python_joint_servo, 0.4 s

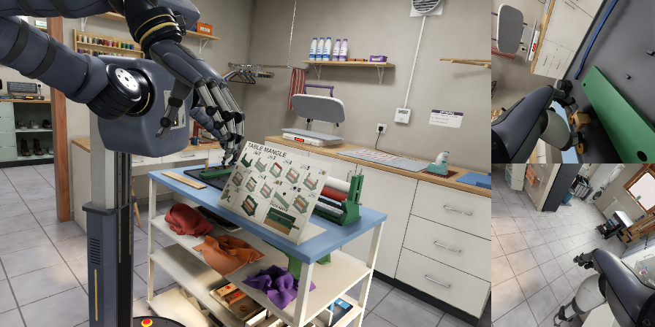R joints 41 119 -26 119 108 -59 17, 392 -444 416, 0 0 -100, 100 0 0, 96, tips 15 -12 123, 21 106 124, 4 106 125, -13 107 122, -28 104 102. L joints 98 127 -133 81 30 -35 54, 39 811 44, -38 22 -90, -49 -87 0, 40, tips 15 -20 124, 24 -74 125, 6 -74 125, -10 -40 66, -22 -39 60. Torso joints 811. Base. Camera 579 -872 499, -24 94 -24, 96 27 10
right.servo_j([0.712, 2.074, -0.455, 2.085, 1.880, -1.025, 0.292])
right.gripper.move(0.096)
right.move_thumb(0.015, -0.012, 0.123)
right.move_index(0.021, 0.106, 0.124)
right.move_middle(0.004, 0.106, 0.125)
right.move_ring(-0.013, 0.107, 0.122)
right.move_little(-0.028, 0.104, 0.102)
left.servo_j([1.707, 2.218, -2.323, 1.417, 0.520, -0.613, 0.939])
left.gripper.move(0.040)
left.move_thumb(0.015, -0.020, 0.124)
left.move_index(0.024, -0.074, 0.125)
left.move_middle(0.006, -0.074, 0.125)
left.move_ring(-0.010, -0.040, 0.066)
left.move_little(-0.022, -0.039, 0.060)
torso.move(0.811)
base.move(0.000, 0.000, 0.000)

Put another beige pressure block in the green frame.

right.servo_j([0.711, 2.074, -0.454, 2.085, 1.879, -1.025, 0.293])
left.servo_j([1.731, 2.216, -2.350, 1.401, 0.504, -0.605, 0.949])
left.gripper.move(0.038)
left.move_thumb(0.015, -0.022, 0.124)
left.move_index(0.024, -0.072, 0.125)
left.move_middle(0.006, -0.072, 0.125)
left.move_little(-0.021, -0.039, 0.060)
